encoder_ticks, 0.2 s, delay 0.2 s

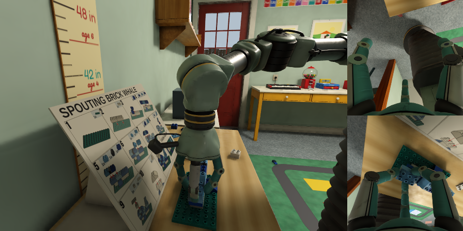R joints 90 -4 -112 43 -100 89 -57, 621 5 69, 0 -1 -100, -25 -97 0, 31, tips 0 -22 146, 21 12 146, -21 12 146. L joints 106 31 -71 124 -110 131 -34, 345 114 325, 0 0 -100, 10 -100 0, 142, tips 0 82 147, 71 -41 147, -71 -41 147. Torso joints 316. Base. Camera 676 350 334, -1 -96 -27, -100 1 0
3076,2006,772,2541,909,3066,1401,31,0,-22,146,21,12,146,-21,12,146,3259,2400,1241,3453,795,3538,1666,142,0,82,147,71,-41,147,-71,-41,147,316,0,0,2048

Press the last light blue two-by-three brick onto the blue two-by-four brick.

3075,2008,772,2544,909,3064,1403,16,0,-10,140,1,4,136,-1,4,136,3259,2400,1241,3453,795,3538,1666,142,0,82,147,71,-41,147,-71,-41,147,316,0,0,2048
